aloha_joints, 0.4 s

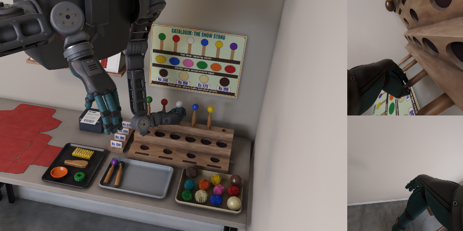R joints 94 68 -76 139 -110 89 -110, 422 -201 668, 0 0 -100, 100 0 0, 96, tips 15 -12 123, 21 106 124, 4 106 125, -13 107 122. L joints -44 19 -16 71 102 95 -116, -39 526 185, -43 90 4, -90 -43 3, 12, tips 15 -36 125, 21 -63 127, 4 -61 127, -10 -40 66. Torso joints 659. Base. Camera 1091 -641 1170, -60 60 -53, 68 73 7
[-0.771, 0.330, -0.288, 1.236, 1.787, 1.654, -2.029, 0.12, 0.015, -0.036, 0.125, 0.021, -0.063, 0.127, 0.004, -0.061, 0.127, -0.010, -0.040, 0.066, 1.641, 1.179, -1.319, 2.432, -1.924, 1.547, -1.912, 1.00, 0.015, -0.012, 0.123, 0.021, 0.106, 0.124, 0.004, 0.106, 0.125, -0.013, 0.107, 0.122, 0.659, 0.000, 0.000, 0.000]

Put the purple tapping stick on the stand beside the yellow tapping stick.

[-0.737, 0.292, -0.337, 1.267, 1.768, 1.712, -2.091, 0.21, 0.015, -0.028, 0.124, 0.023, -0.065, 0.126, 0.005, -0.065, 0.126, -0.010, -0.040, 0.066, 1.641, 1.180, -1.319, 2.432, -1.924, 1.547, -1.913, 1.00, 0.015, -0.012, 0.123, 0.021, 0.106, 0.124, 0.004, 0.106, 0.125, -0.013, 0.107, 0.122, 0.659, 0.000, 0.000, 0.000]
